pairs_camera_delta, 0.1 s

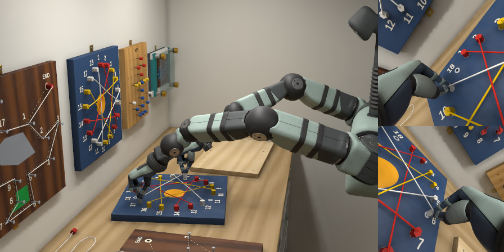R -14 152 1707, -6 95 29, -94 -15 30, 0, tips 9 36 104, 14 44 106, 6 37 59, -8 35 52. L -150 209 1521, -6 95 29, 98 11 -18, 0, tips 11 -34 104, 15 -43 105, 5 -36 59, -8 -34 53. Base. Camera 1482, -1 -96 -27

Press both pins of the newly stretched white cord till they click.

R: position x=+1 y=+16 z=+3 rotation rx=-0.1 ry=+0.2 rz=-1.2 thumb thumb_x=+4 thumb_y=+2 thumb_z=+0 index index_x=+1 index_y=-5 index_z=-1 middle middle_x=+0 middle_y=+0 middle_z=+1 ring ring_x=+0 ring_y=+0 ring_z=+0 | L: position x=+0 y=+12 z=+3 rotation rx=-0.4 ry=+0.3 rz=-0.9 grip=+1 thumb thumb_x=+2 thumb_y=-3 thumb_z=-1 index index_x=+0 index_y=+4 index_z=-1 middle middle_x=+0 middle_y=+0 middle_z=+1 ring ring_x=+0 ring_y=+0 ring_z=+1
